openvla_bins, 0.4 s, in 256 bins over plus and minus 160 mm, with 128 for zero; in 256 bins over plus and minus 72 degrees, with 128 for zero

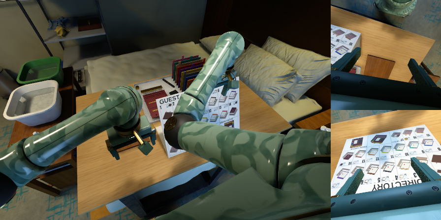R 188 -53 611, 0 65 76, -91 32 -27, 110. L -97 123 491, 0 65 76, -91 32 -27, 110. Base. Head -25 50. Camera 1493, 0 -65 -76

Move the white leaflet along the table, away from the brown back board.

127 124 128 123 124 120 136 128 128 128 128 128 128 255 128 128 128 128 128
